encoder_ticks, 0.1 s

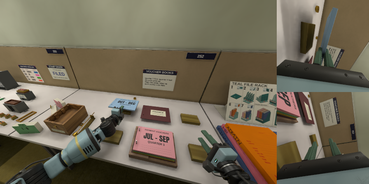R joints 79 65 -88 129 -36 -53 15, 530 -229 922, 96 25 -12, 12 -1 99, 40. L joints 56 32 -41 92 -26 -37 -21, 697 249 873, 99 -1 -15, 15 0 99, 9. Torso joints 407. Base. Head 12 31. Camera 202 19 1335, 84 18 -52, 21 -98 0
2949,2793,1045,3517,1642,1445,2220,40,2688,2412,1584,3096,1757,1624,1807,9,407,0,0,2048,2185,2401

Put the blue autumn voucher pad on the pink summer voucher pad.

2984,2817,1064,3462,1678,1581,2241,40,2621,2391,1621,3149,1637,1623,1851,0,407,0,0,2048,2186,2400
